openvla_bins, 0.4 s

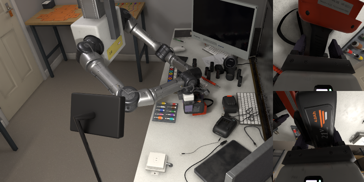R 283 78 1388, 12 77 62, 4 62 -78, 63. L 364 57 1548, 14 91 39, -99 17 -3, 68. Base. Camera 1091, -12 -77 -62

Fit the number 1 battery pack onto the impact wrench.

128 128 128 128 128 128 136 128 133 131 129 128 128 88 128 128 128
